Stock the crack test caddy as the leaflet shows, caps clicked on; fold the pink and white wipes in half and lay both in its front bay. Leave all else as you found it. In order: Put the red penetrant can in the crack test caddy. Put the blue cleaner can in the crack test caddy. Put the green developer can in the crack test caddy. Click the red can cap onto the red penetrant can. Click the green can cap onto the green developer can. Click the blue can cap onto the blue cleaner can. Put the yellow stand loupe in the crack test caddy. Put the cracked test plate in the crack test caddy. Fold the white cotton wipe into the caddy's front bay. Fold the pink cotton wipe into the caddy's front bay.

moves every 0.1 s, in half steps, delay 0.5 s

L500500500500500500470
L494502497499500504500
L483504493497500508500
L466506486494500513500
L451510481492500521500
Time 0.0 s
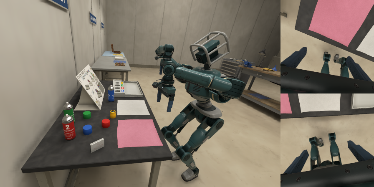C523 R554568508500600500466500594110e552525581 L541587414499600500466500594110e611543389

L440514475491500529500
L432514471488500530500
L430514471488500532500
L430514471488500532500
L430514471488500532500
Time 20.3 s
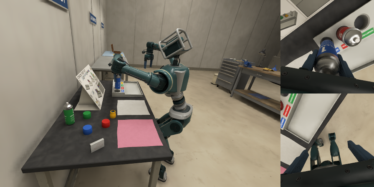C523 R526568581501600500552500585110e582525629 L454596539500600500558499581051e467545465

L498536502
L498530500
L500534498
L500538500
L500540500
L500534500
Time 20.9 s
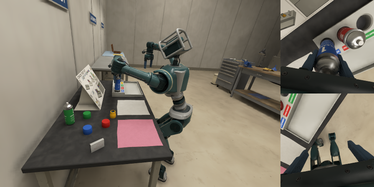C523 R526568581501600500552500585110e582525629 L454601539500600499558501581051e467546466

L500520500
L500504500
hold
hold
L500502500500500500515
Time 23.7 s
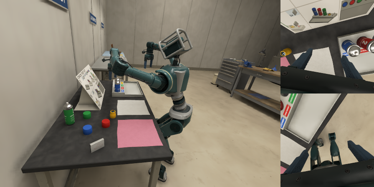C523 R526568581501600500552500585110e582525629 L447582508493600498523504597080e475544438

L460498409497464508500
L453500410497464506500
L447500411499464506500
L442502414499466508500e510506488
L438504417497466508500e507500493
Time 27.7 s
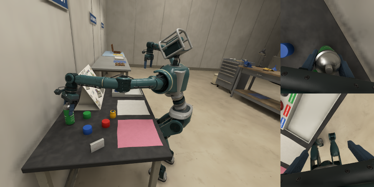C523 R526568581501600500552500585110e582525629 L398613418485597479419500558052e481561422

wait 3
L502482502
L502462509500502500500
L508436522500506500500
L514418535500510500500
L518408546500512500500
L521406553500514500500
L522406555500516500500
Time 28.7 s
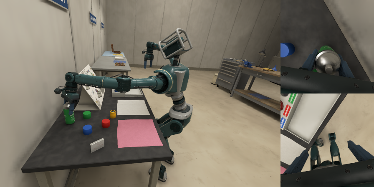C523 R526568581501600500552500585110e582525629 L398610419485597479419500558051e481560422

L524408557500516498500
L524410559500516498500
L525414564500518500500e499460518
L531422573500520500500
L536434582500522500500
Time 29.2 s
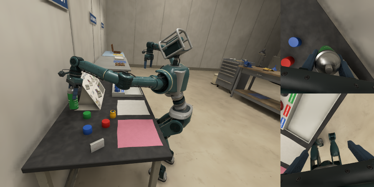C523 R526568581501600500552500585110e582525629 L403586431482597481427500568051e482554422

L536452590500526500500
L539466597500528500500
L543480599500528498500
L545492600500528498500e495482517
L544498602502528498500e499474518
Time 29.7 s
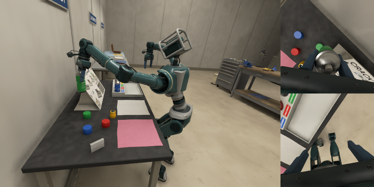C523 R526568581501600500552500585110e582525629 L411564450479597484440500580051e482545426

L544498602502528500500e498474524
L544500604500530500500e492478531
L544500604500530498500e489480539
L544500602502528498500e488478543
L544500602502528500500
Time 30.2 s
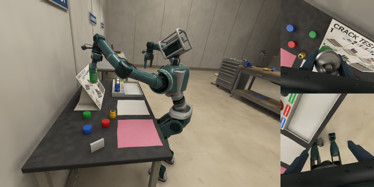C523 R526568581501600500552500585110e582524629 L423559476476597490463500593051e480540431

L544500604500530500500
L544500604500530500500
L542498605502528500500
L538498605502528498500e494478568
L532500605500530498500e497478575
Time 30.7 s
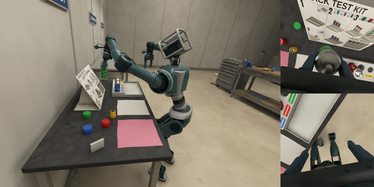C523 R526568581501600500552500585110e582525629 L436559504474597497489500599051e478534442

L525500608500530500500
L518500611502530500500
L510500612502530500500
L503506608502530500500
L499518606502528502500
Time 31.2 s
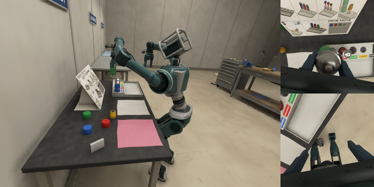C523 R526568581501600500552500585110e582525629 L446559532475597504517500599051e475529460

L497542595500524502500
L497566583500522500500
L497586562502516500500
L496596542502510500500
L497598528500508500500
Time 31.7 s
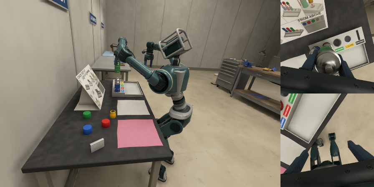C523 R526568581501600500552500585110e582525629 L449561562477597511543500590051e476529485

L498592522500506500500
L499572514500504502500
L501546508500504502500
L501522504
hold
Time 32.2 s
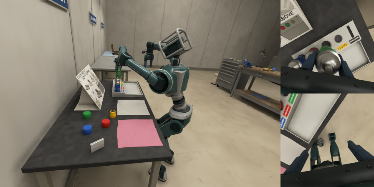C523 R526568581501600500552500585110e582525629 L449584578479597514556500583051e474541497

L500500500
hold
hold
hold
L500498498
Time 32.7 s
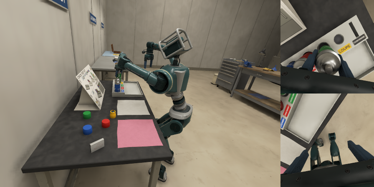C523 R526568581501600500552500585110e582525629 L449596581479597515558500582051e472546499

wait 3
L491512496
L483524495502500498500
L485532495
L492530497
L498534498
L500538500
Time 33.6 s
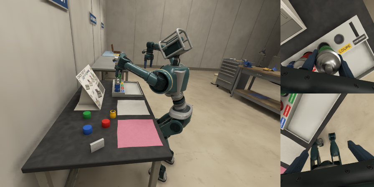C523 R526568581501600500552500585110e582525629 L448596580479597515558500582051e472546498

L500540500
L500534500
L500518500
hold
hold
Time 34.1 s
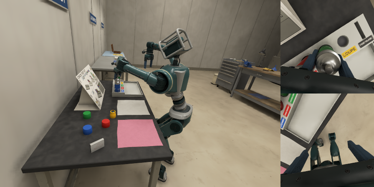C523 R526568581501600500552500585110e582525629 L446606580479597516558499582051e470551497

hold
L500504500500500500515
hold
hold
hold
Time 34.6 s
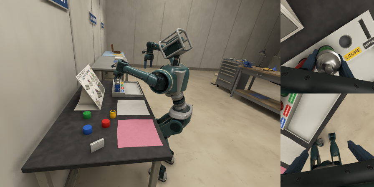C523 R526568581501600500552500585110e582525629 L446610580479597516558499582051e470553497

hold
hold
L502484498
L507464495
L509444494
L512430492500500500512
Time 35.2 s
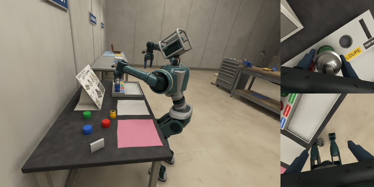C523 R526568581501600500552500585110e582525629 L446611580479597516558499582066e470554497

L510422492
L507424493
L505438497
L502456498
L500478500
